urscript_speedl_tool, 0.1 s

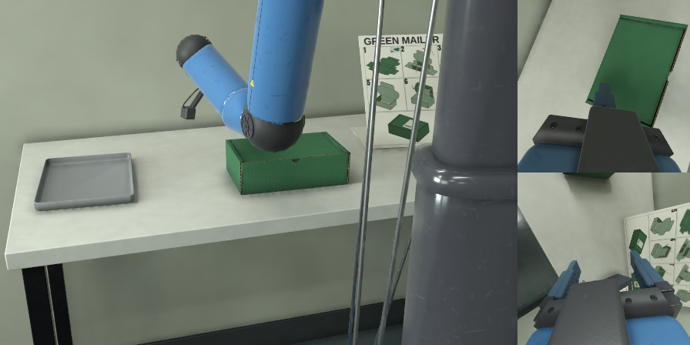R 411 394 1297, -34 73 59, -11 -66 75, 94. L -30 406 1353, 43 76 49, 43 30 -85, 0. Base. Camera 537, 0 36 93, 100 0 0

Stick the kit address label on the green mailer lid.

speedl(in_tool([-0.254, -0.002, -0.085, -0.40, -0.03, -0.06]), a=5) # right
rq_move(0) # right
speedl(in_tool([0.000, 0.000, 0.000, 0.00, 0.00, 0.00]), a=5) # left
rq_move(255) # left
set_base([0.000, 0.000, 0.00])
